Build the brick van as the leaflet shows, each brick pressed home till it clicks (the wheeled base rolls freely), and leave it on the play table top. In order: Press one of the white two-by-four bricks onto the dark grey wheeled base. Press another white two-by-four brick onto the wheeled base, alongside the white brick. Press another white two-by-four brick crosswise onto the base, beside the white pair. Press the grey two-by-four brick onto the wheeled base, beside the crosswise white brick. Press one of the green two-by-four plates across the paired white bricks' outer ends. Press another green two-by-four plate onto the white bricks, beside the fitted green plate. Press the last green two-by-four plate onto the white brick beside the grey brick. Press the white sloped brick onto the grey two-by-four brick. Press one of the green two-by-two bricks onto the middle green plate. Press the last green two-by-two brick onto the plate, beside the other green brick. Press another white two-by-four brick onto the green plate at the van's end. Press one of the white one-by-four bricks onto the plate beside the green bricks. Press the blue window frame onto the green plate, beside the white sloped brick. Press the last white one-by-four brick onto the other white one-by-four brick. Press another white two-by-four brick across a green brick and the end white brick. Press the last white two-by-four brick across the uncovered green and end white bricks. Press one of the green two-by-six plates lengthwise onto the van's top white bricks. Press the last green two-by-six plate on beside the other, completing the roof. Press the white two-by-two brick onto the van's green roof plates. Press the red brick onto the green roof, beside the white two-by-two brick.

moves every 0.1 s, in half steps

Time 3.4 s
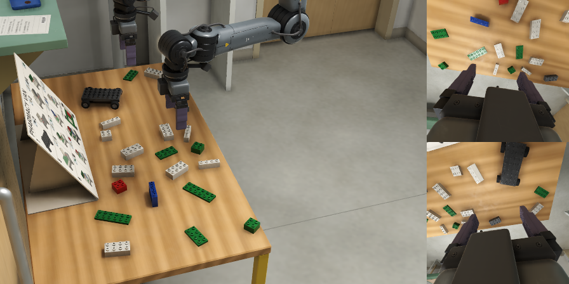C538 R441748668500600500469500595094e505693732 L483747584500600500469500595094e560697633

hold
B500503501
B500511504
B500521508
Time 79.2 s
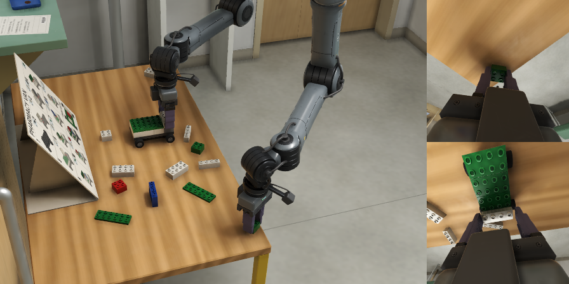C538 R473785633500600500470500596073e527722705 L536797531500600500559500581030e584723603

hold
hold
R500498500 L500498500
R500488500 L497486505
R500478500 L489472515500502500500
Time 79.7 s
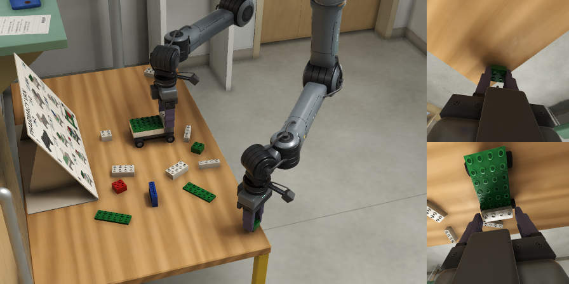C538 R473783633500600500470500596073e527722704 L536795532500600500559500581030e584723604

R503472503 L471468535500508500500
R510468510 L451470558500512500500
R526474527 L435474578500516498500
R543484544 L426476592502518500500
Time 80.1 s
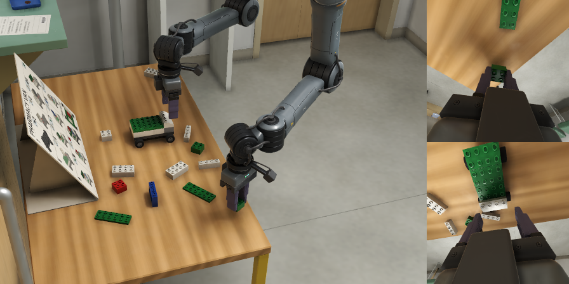C538 R477777637500600500471500596073e532723706 L524788546500600499567500574030e585723609

R560496558 L421478597502518500500
R570502568 L418478600500518500500
R571508570 L419480598500520500500
R568512565 L419482598502520502500
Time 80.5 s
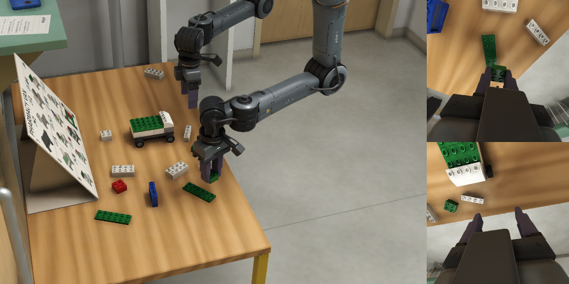C538 R492777652500600500470500596073e545723721 L506783568500600499577500564030e586723607

R557514555 L415484599502520502500
R544514543 L415484599500518500500
R529514528 L417486596500518500500
R516512517 L417488596502520502500
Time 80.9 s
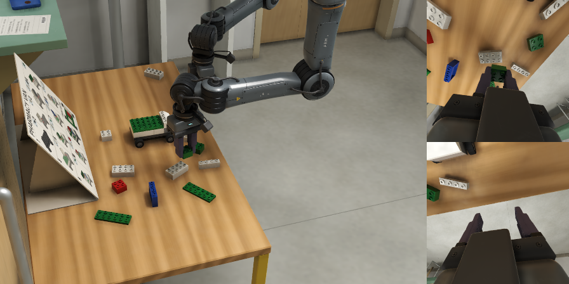C538 R501780660500600500470500596073e552721733 L487780590500600499585500552030e577724602

R508508508 L417490598502520502500
R503504503 L417490598500520500500
R500502500 L421492595500518500500
L425492588502516502500
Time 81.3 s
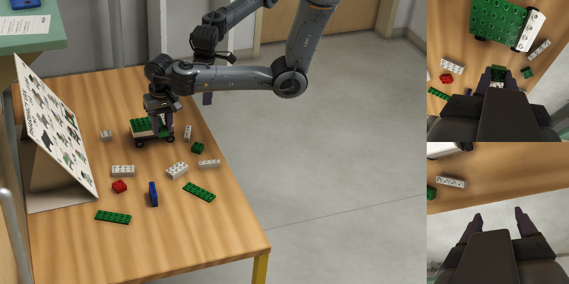C538 R502781661500600500470500596073e552720735 L471778609500600499591500540030e560722602

L437494575502514502500
L452496560500512500500
L468498540500508500500
L480498523500506502500
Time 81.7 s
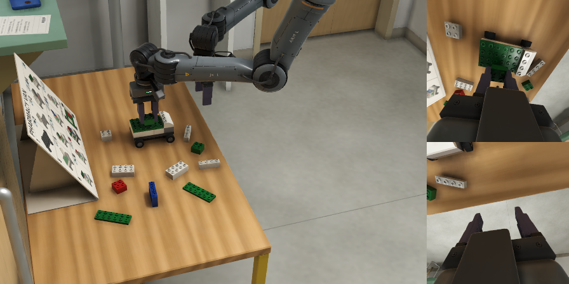C538 R502781661500600500470500596073e552720735 L460777622500600500595500532030e547719604

L492500510
L499500504
hold
hold
L500500500
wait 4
L500502500
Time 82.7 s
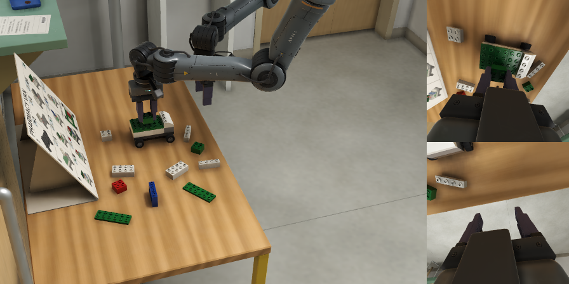C538 R502781661500600500470500596073e552720735 L459777624499600500595501531030e546719604

L500504502500502500500
L500508502
L500510500
L500514500
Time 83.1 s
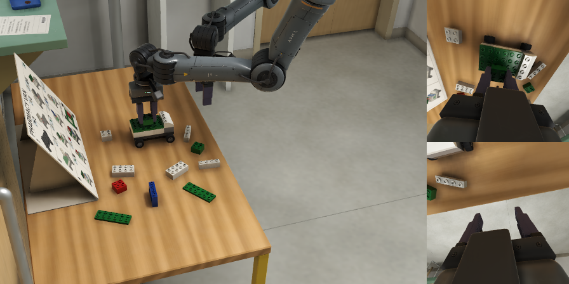C538 R502781661500600500470500596073e552720735 L459779624499600500595501530030e546719604

L500518500
L502516500
L502512498
L502512498
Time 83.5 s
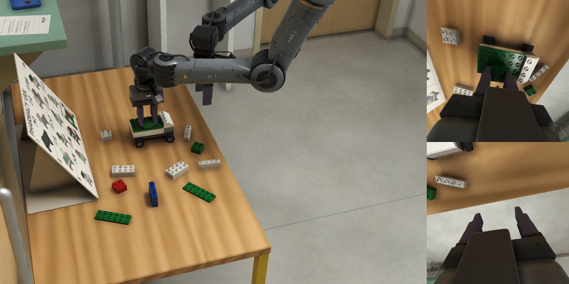C538 R502781661500600500470500596073e552720735 L459782624499600500595501530030e545719603

L506516499
L514522497
L518526496
L515526495
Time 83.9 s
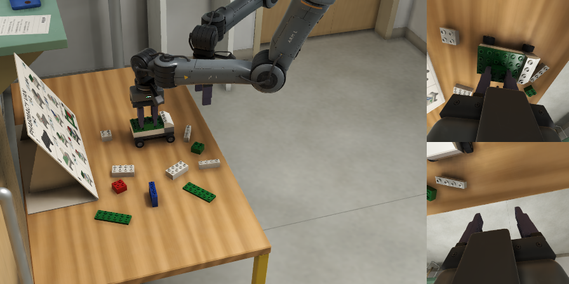C538 R501781661500600500470500596073e552720735 L459782624499600500596501530030e546719602

L513526495
hold
hold
L508514498
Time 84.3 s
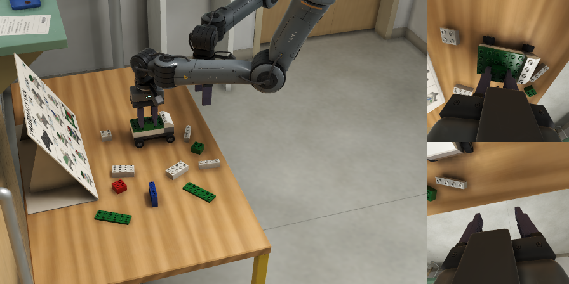C538 R501781661500600500470500596073e552720735 L459783624499600500596501530030e546719602

L502504500500500498511
L500502500
R500500500
hold
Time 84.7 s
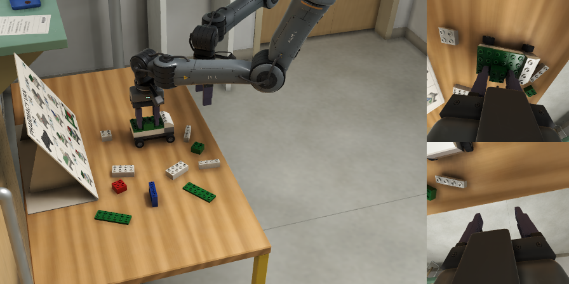C538 R502781661500600500470500596073e552720735 L459783624500600500596500530041e545719602

L498498498
R499502496 L500488498
R499504486500506500479 L500478498
R497508466500516500500 L501472494
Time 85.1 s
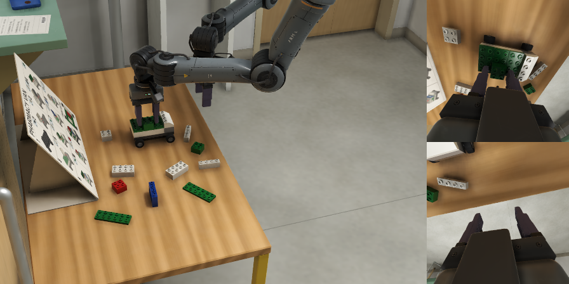C538 R502781660500600500472500596073e551721734 L459780624500600500596500530041e546719603

R496510444500524500500 L500468484
R493510424500532500500 L499474457
R492512410500538500500 L499482431
R491514404498542500500 L501492402
